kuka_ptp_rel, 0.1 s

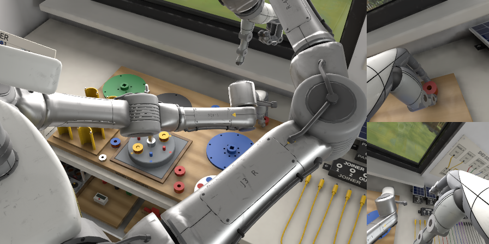R joints 102 26 -64 72 -114 88 -115, 678 96 473, 0 0 -100, 100 0 0, 71, tips 9 -10 133, 17 108 136, 7 47 81, -11 43 72. L joints 55 8 -31 27 2 -44 79, 874 197 39, 18 -19 -96, -81 -59 -3, 14, tips 15 -29 134, 16 -70 135, 7 -49 68, -11 -46 60. Torso joints 827. Camera 39 -471 1086, 42 56 -72, 80 -60 0

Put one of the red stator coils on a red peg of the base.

R: PTP_REL {A1 -0.01, A2 0.03, A3 0.01, A4 0.05, A5 0.00, A6 0.01, A7 0.02}
R: GRIP(71.7)
L: PTP_REL {A1 -1.60, A2 0.93, A3 1.22, A4 6.00, A5 -0.50, A6 -4.17, A7 -1.03}
L: GRIP(0.2)
